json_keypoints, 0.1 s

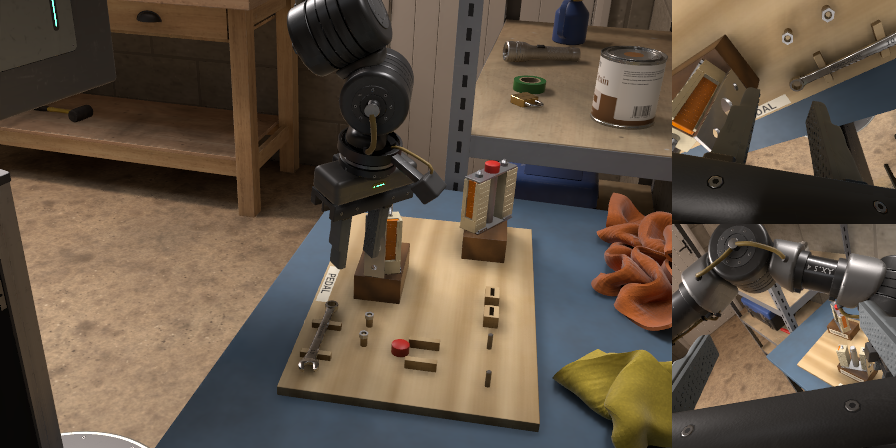R 399 -35 497, 36 90 -23, 91 -40 -15, 110. L 585 83 107, -14 7 -99, -43 -90 -1, 38. Base. Camera 963 -623 558, -44 77 -46, 87 50 1
{"right": {"points": [355.5, -143.8, 524.4, 339.9, -9.5, 506.1, 457.6, -61.3, 487.2]}, "left": {"points": [602.2, 74.1, 225.6, 572.8, 56.9, 107.0, 597.4, 108.9, 107.3]}, "base": [0.0, 0.0, 0.000]}

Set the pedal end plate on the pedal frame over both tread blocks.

{"right": {"points": [355.2, -144.5, 524.4, 339.6, -10.1, 506.1, 457.3, -61.9, 487.3]}, "left": {"points": [608.2, 64.2, 222.5, 566.0, 72.0, 106.5, 614.1, 107.7, 106.9]}, "base": [-0.1, 0.0, 0.000]}
